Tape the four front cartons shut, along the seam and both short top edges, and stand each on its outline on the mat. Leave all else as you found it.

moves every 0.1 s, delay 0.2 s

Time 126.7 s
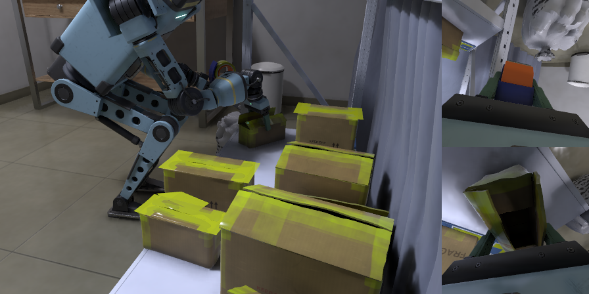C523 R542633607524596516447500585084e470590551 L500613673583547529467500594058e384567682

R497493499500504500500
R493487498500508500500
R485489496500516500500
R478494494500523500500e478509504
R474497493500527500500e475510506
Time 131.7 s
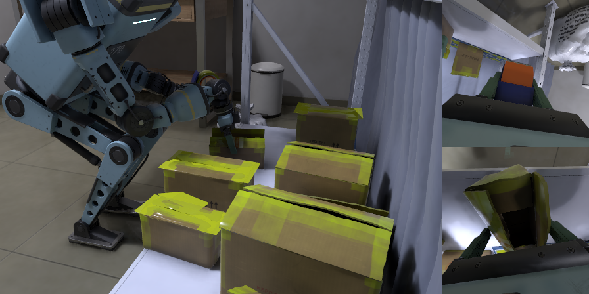C523 R513633554529596496511501599110e434592513 L483613619586547521476500597058e368567639

R500482500 L524503499508523514500
R500480500 L525504499509525516500
R500479500 L525505499509525517500
R499480501500500500497 L526505499508526517500e588487561
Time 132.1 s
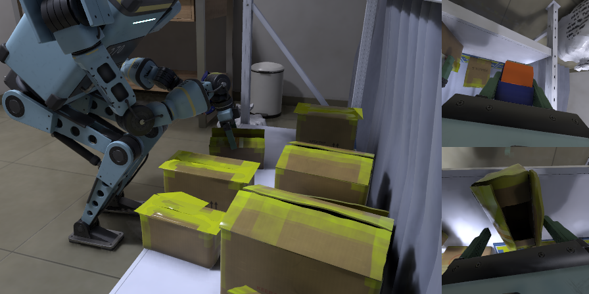C523 R513627554529596496511500599110e434591514 L490614619581558506501490599058e383572659

R496482503500500498500 L526505500509527518500e592477552
R493483504500500496500 L526504501509527518500e586471537
R488485505500500495497e492504496 L525503501509527518500e576472522
R485488507500500493500 L525504502509527519500e558487505
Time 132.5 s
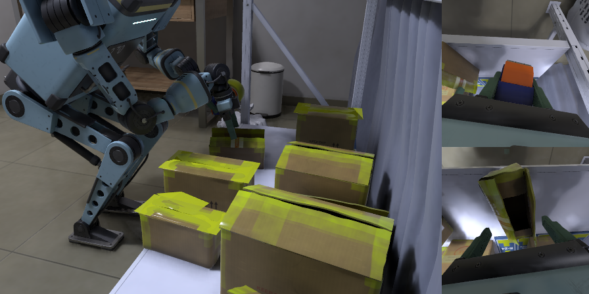C523 R512618554530595496511500599107e435591515 L501617618560579486544482588058e421567686

R481491509500500491497 L526504503509527519500e543508487
R475492511500500488500 L527504503509529520500e539525472
R476493512500500488497 L523502501508527518500e536527468
R486497507 L512500498503515510500e520515480
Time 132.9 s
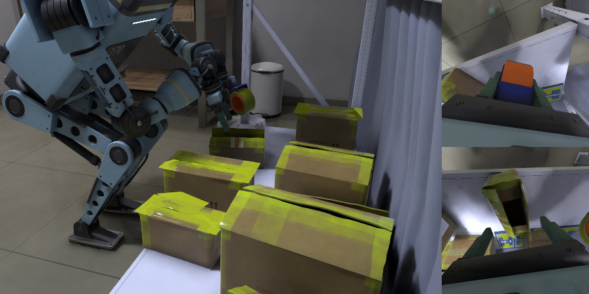C523 R505613557540591496511499599101e430593513 L512620619527594481581489558058e448563688

R496499502500500498497 L503499499500504502500
hold
R500500499500500500497
hold
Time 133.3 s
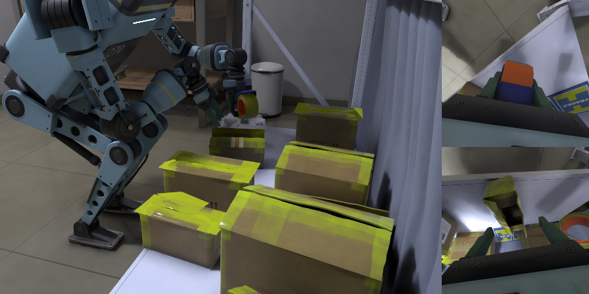C523 R499611560550586496511498599095e423596512 L518620619506599484593500536058e458570679

R500500500500500501497
R501500500
R502500500500500500497 L500499501
hold
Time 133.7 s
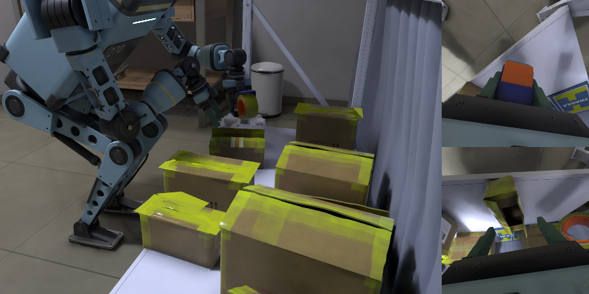C523 R498611560550587496511498599089e423596512 L518620619506599484593500536058e457570679

R500500500500500500497
hold
R499501500500500500494 L501498499499501500500
R499511501501500500500 L508493488499513500500
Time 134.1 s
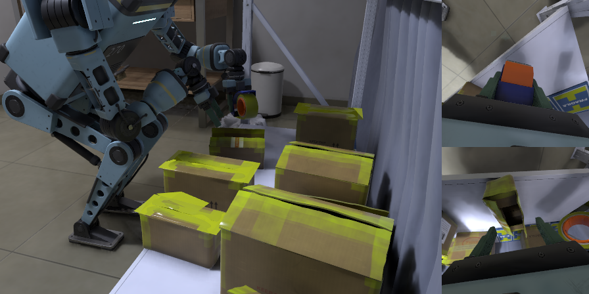C523 R499611560550587496511498599083e424595512 L518620619506599484593500536058e457569680

R499522503504500499500 L516487475500527499500
R499526502510500499500 L520483468500534499500
R498522501516500499485 L521482468500535500500
R498516498519500498500 L521482468499535500500
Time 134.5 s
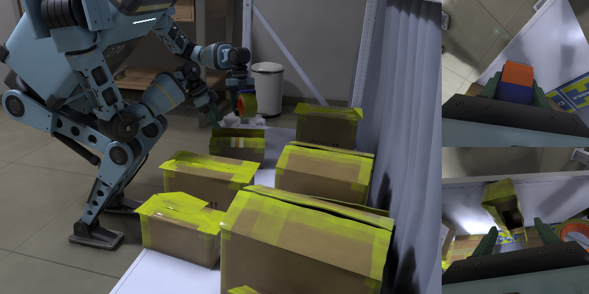C523 R499616561550586498511495599077e421596511 L521618614503599483599500516058e464570676

R499511496520500498486e480505474 L521482468499536500500
R499506493516500498500e485503476 L521482468499536499500
R499503490509500499482e489502483 L522482468500535499500
R499504490499500500500 L520483469500534500500
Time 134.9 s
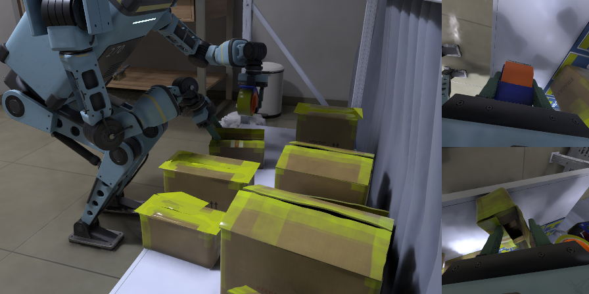C523 R498623560553582521511469595048e412599502 L530610600493598484592500462058e481569663

R499506491491500501500 L519484468499535500500
R500507495485499502500 L517487467499533499500e529478467
R500507498481499502500 L513490466500531499500e526478467
R500507500480500502500 L507495464500527500500
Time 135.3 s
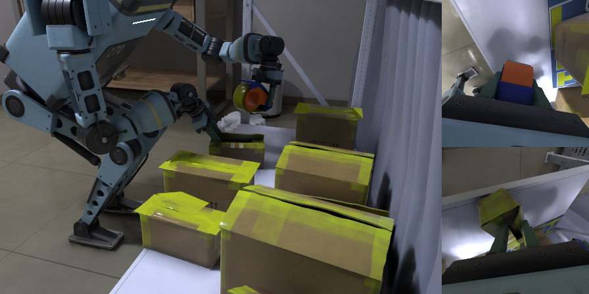C523 R498625556553582522511468594030e410599498 L540603586486598490559500419058e496563647

R500507500481500502500 L501501461500524500500
R500505500487500501500 L496505459500522500500
L493509459500519500500
L492517462499517500500
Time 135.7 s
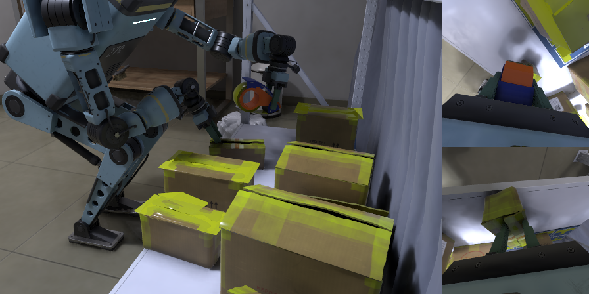C523 R498627556551586498511496599031e417598505 L543601570483599497520500402058e504556631

R500504499 L493523466499516500500
L496517479500510500500
L499505492
hold
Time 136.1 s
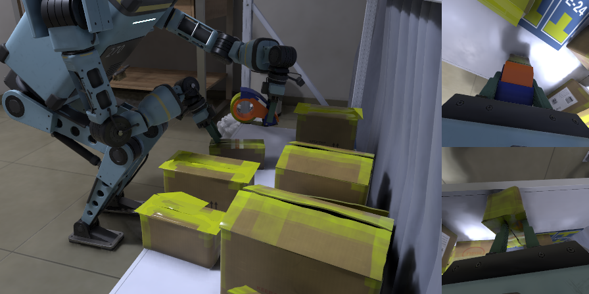C523 R498627556551586495511500599030e417598506 L540608553483599501492500400058e505557616

L500499500500500501500
hold
L500500500
R500505500 L499509500500499501500
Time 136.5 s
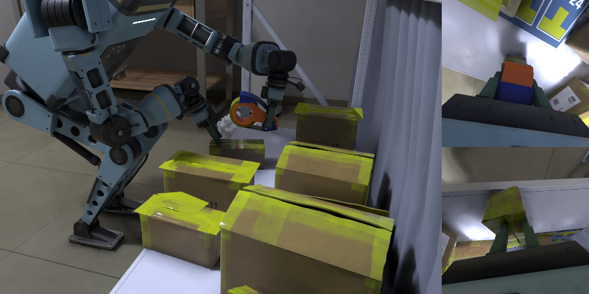C523 R498627556551586495511500599030e417598506 L539610551483599502489500401058e504557613

R500506500 L499521499500498501500
L499527499500497500500
R499507499 L500526499500497500500
L500523500
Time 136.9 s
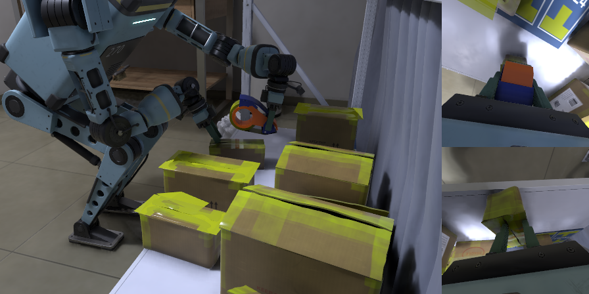C523 R498627556551586495511500599030e417598506 L539614551482598501490500400058e503558612

L500518501
L500510500
hold
L497507501
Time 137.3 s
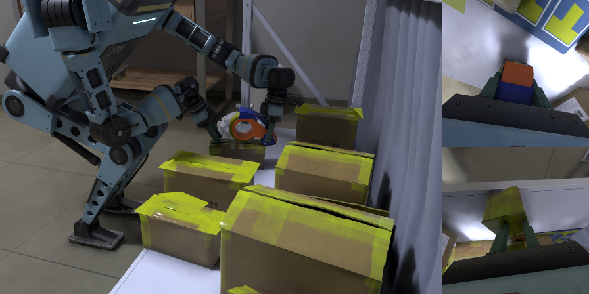C523 R498627556551586495511499599030e417598506 L539624551483599501493500400058e502561610

R500506500499500502500 L497507501500499501500
hold
hold
R494495491500489501500
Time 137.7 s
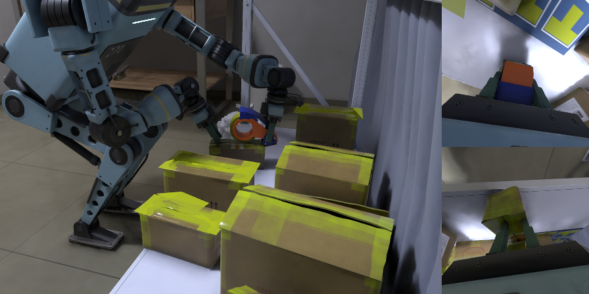C523 R498627556551586495511500599030e417598506 L540624551483599501493500400058e502561610

R489484481500478500500
R491483475500474497500e497499446
R494490472501473496500
R499492470501473496500
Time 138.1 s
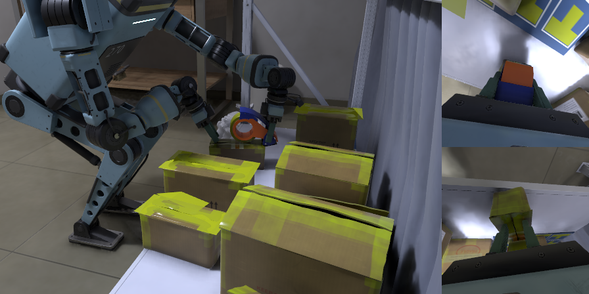C523 R495624552551586503494500600030e416598498 L540624551483599501494500400058e502561610

R502489469502473497500
R506486470502473498500
R509485472501472499540 L496507501
R514490485502470499540 L485507502
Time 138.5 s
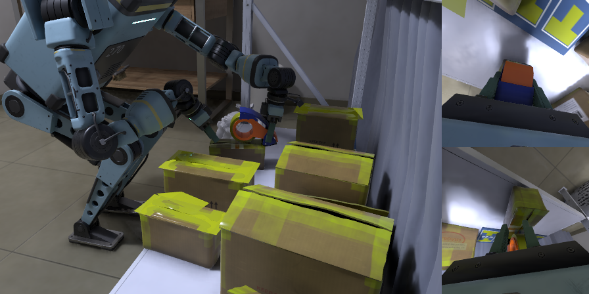C523 R494619539550583525454500589030e416594472 L540624550483599501494500400058e502561610

R519495498503469500536 L473507502
R522497504503468500500 L468507502
R522498504503468500500 L467507503
R521498503503468499500 L467507503
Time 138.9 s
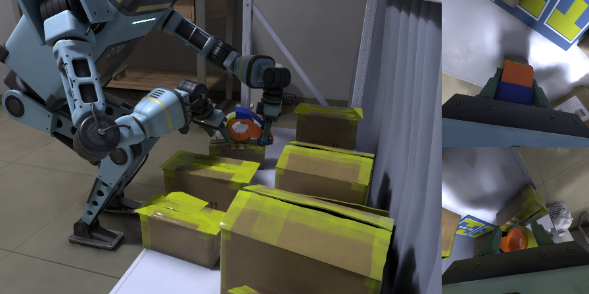C523 R500614532534581547420500559068e426583455 L534623551484599501494500400058e500563614

R520497503503467499500 L467507503
R520497503503467500500 L466507503e492511514
R520497503503467500500 L466508503
R519498502503467499500 L467508503
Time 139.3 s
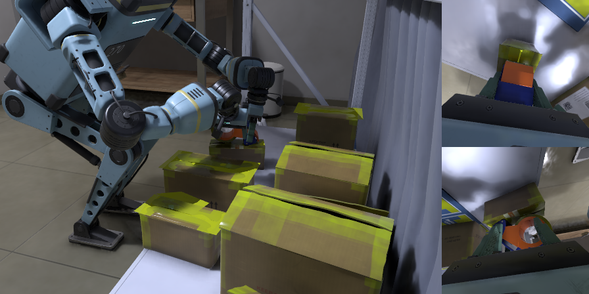C523 R509613534507579561401499514075e443575456 L522623552484599501494500400058e497569620

R518500503502470499500 L468508503
R512511515501481499500 L475508502
R506523528 L482508502
R502528531 L486508502
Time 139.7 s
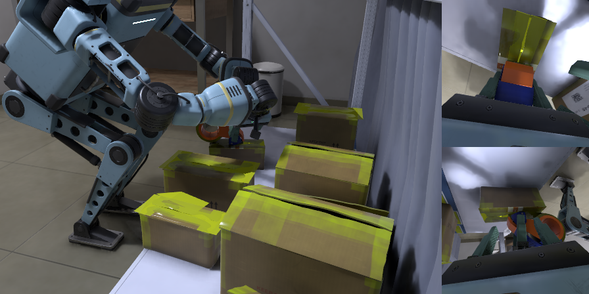C523 R518612535477576561406499465075e461567469 L509623552484599501494500400058e494572625

R502525530 L487508502
R502520525 L487508502
R501515520 L487507501
R500512518 L486508499
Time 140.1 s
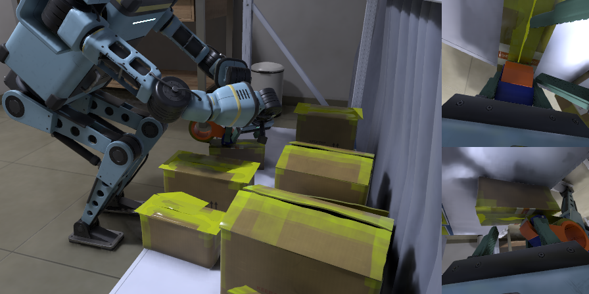C523 R519622548473576560409500459075e466568483 L503623553483599501494500400058e492574626

R500512514 L484508497499503501500
R501511510 L478508497
L472508497499504502500
L479508498499502511500
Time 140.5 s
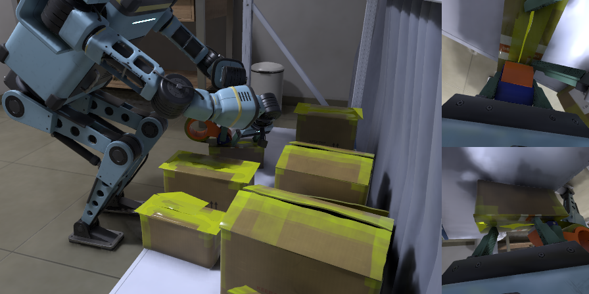C523 R519627551471576558410498457076e467568488 L500623554483599501497501400058e491575628

L487508498500501519500
L492507498500500520500
L493505498500499517500e502498493
L492502498500500514500e505495495
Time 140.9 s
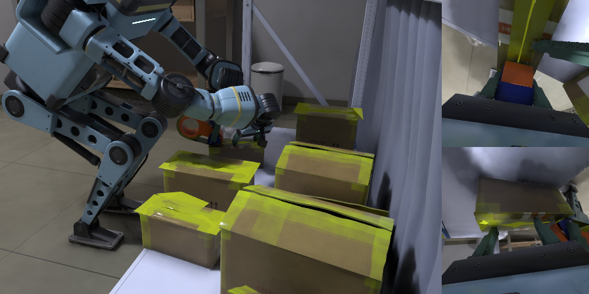C523 R520627553473576560409499459075e467568489 L492624554469595503493501400058e489577627

L492499500500499512500e504496499
L493492505500492503500
L497485511501483493500
L499485513502475488500
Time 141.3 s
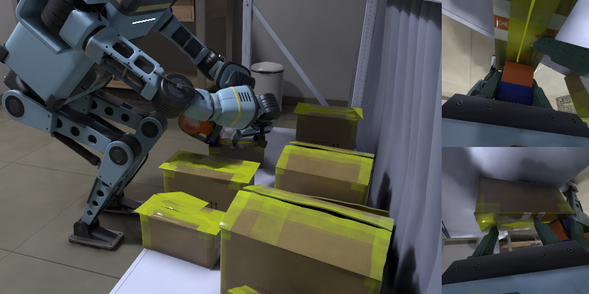C523 R520627553473575560409499459075e467568489 L490623554452588503494500400058e491575625

L498491514504470489500
L498496513504470491500
L499498511504472493500
L500499509503472495500
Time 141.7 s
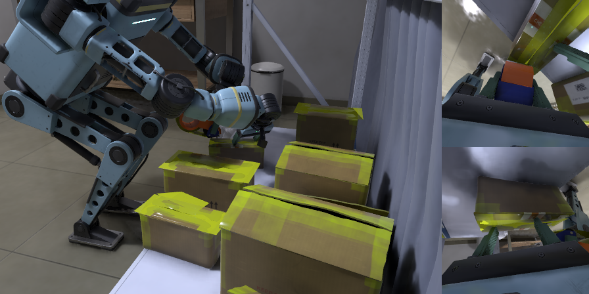C523 R520627553473575560409499459075e467568489 L489618559467594491530502405058e488576638

L501500508503471496500
L502501506503470497500
L504502505502470498500
L505501504502469498500
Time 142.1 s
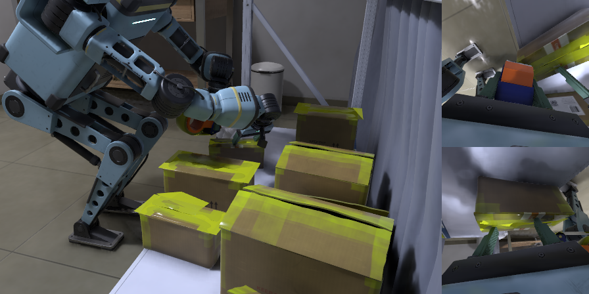C523 R520627553473575560409499459075e467568489 L489617563482597485569501427058e482578645

L505501503502469499500
L506502501501470500500
L505502502500472500500
L503501501500483500500
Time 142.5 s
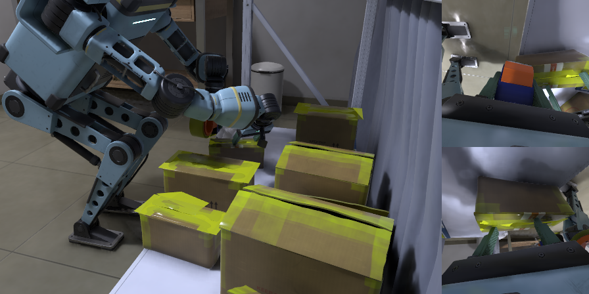C523 R520627553473575560409499459075e467568489 L490618565494598483595500467058e476582647

L501500500
hold
L501500500499500500500
hold
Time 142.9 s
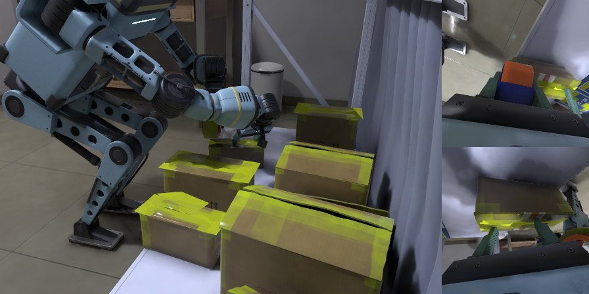C523 R520627553473575560409499459075e467568489 L492618566499599483600500494058e473584647

L500501500
R499508501 L499507501500499500500
R499508501499501500500 L498514502500498500500
L499515502499498500500
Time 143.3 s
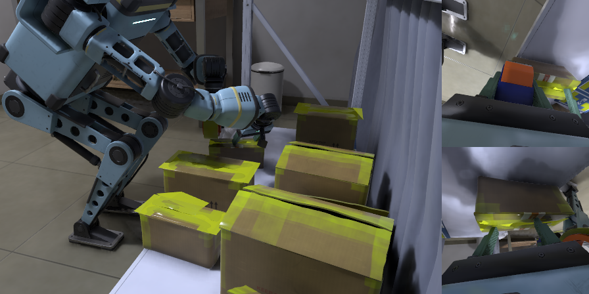C523 R520627553473575560409499459075e467568489 L492619566499598483600500494058e473584647

L500512499
L500507489
L499507479
L499507473
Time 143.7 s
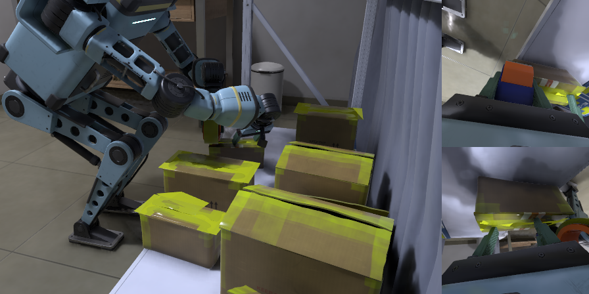C523 R520627553473575560409499459075e467568490 L491623565499598482600500496058e470585648

L499507472
L499506473
L499506474499500500500
L499507481491500501500
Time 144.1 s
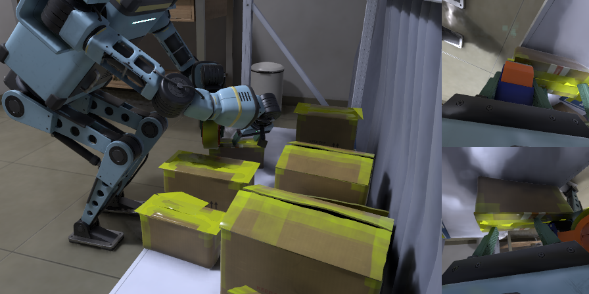C523 R520627553473575560409499459075e467568490 L491623554499598482600500496058e472587638

L499507490482500501500
L500507496480500501500
L500505496483500501500
L500502494487500500500
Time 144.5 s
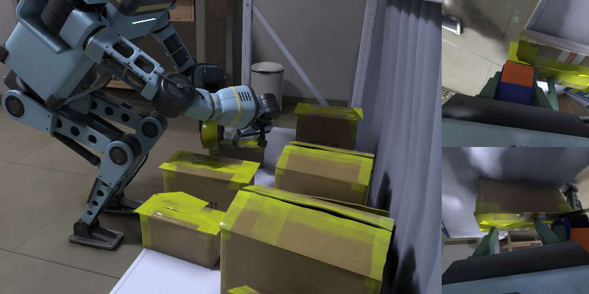C523 R520627553473575560409499459075e467568490 L491623548499594465600500496058e470589637

L500497495490500500500
L500488505500500500500
L500480519511500500500
L501481532515500500500
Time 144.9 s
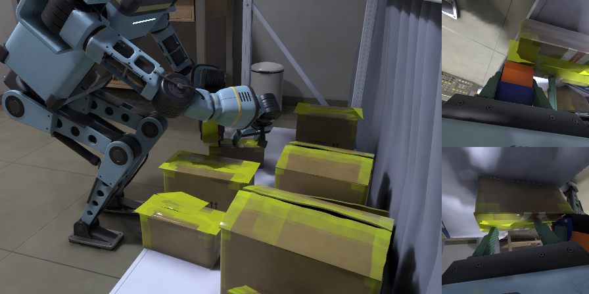C523 R520627553473575560409499459075e467568490 L491622547498587452600500496058e465589644

L502489540514500500500
L502493544512500500500
R498505499499502500500 L505494542511500500500
R493495493499504500500 L517496530508500500500
